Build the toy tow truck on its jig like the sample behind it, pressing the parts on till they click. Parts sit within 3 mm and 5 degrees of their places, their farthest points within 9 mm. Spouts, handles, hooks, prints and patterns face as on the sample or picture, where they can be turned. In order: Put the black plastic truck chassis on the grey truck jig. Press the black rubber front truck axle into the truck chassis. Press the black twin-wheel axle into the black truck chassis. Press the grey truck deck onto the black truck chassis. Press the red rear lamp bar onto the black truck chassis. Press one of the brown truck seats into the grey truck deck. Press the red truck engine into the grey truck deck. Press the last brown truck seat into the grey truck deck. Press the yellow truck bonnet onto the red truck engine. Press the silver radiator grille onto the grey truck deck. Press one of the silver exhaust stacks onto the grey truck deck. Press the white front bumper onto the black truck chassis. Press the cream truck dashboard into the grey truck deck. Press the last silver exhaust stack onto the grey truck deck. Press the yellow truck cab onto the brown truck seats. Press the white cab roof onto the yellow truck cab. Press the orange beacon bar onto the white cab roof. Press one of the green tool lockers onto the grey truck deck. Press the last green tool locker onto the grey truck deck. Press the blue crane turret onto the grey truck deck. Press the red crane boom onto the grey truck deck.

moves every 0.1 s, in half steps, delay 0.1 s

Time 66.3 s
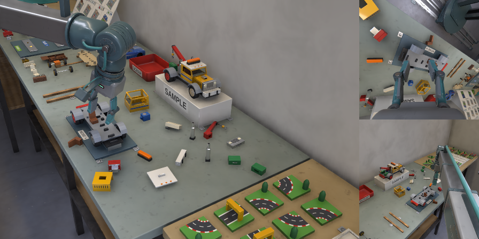C532 R449627460474593526413466535045e441572455

R542574402576454447500
R536580415563462450500
R525570437547472460500
R517550459531482472500
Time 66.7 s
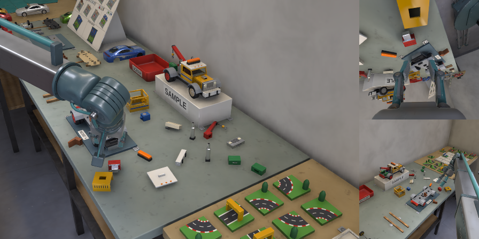C532 R456638443487579560401486497045e443589422

R508528479517490484500
hold
hold
hold
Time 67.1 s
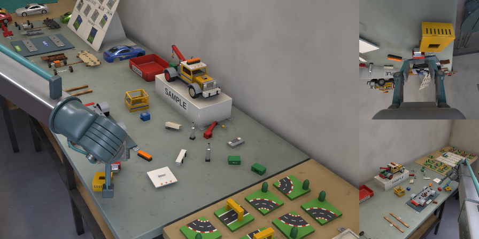C532 R459644438491571570401500487045e443599412

hold
R501506498
R503514499501502503500
R502526501
R500534500
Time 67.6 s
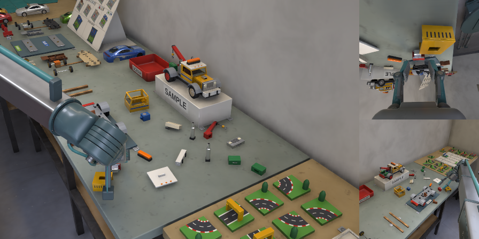C532 R459645438491571570401500488045e443600412

R500532500500500500500
R500526500500500500460
R500516500500500500460
R500510500500500500460
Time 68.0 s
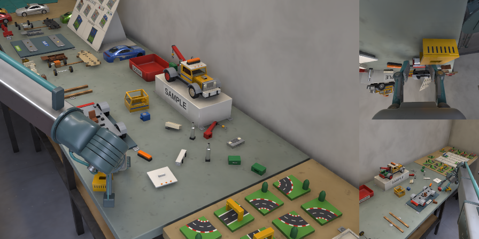C532 R459650438491571570401499488045e444604411

R500504500500500500460
R500502500500500500465
hold
hold
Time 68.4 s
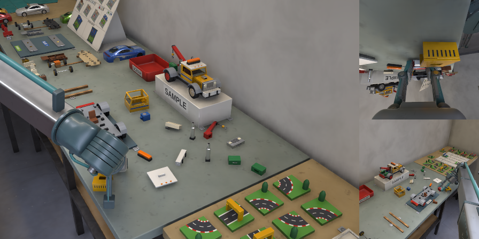C532 R459651438491570570401499488030e444606411

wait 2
R500490500
R500478500497500501500
R502462501489502506500
R503454504479506512500
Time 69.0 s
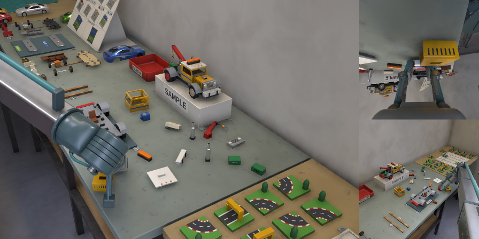C532 R459650438491571570401499488030e444604411

R507462508459510521500
R510476511442516530500
R513490515423522537500
R516494514411528538500
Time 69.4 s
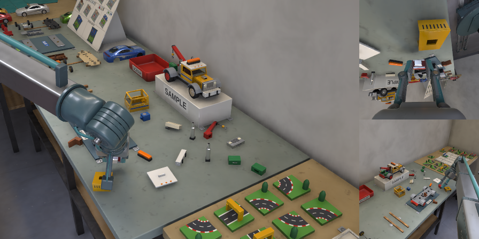C532 R460644439486582556401487494030e446593420

R516496517403532536500
R518498517399534532500
R518498517397534527500
R518500517395532521500
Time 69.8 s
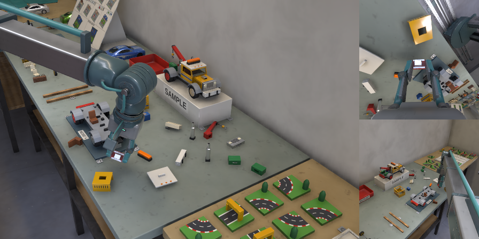C532 R462643441472595512407470523030e455586445

R516502517398530514500
R515504516405526510500
R512516512420520505500
R509528509439514502500
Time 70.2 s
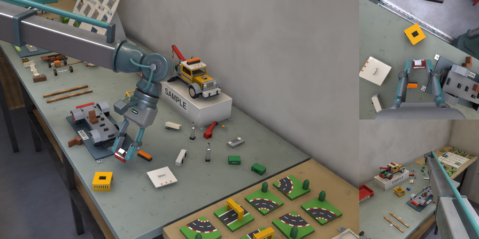C532 R465643444461585464417484554030e464591472

R506534505462508500500
R503534504480504500500
R502524501
R500516500
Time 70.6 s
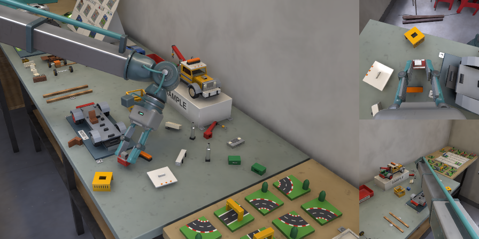C532 R466648445457571445421500561030e467602483

R500510500
R500508500
hold
hold
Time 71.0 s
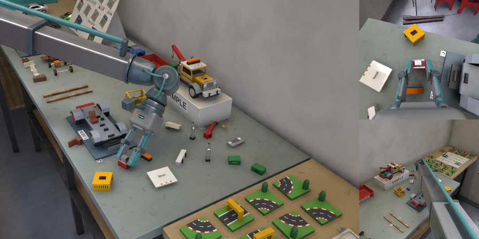C532 R466651445457571444421501561030e467605483

hold
hold
R498500499500500500510
hold
hold
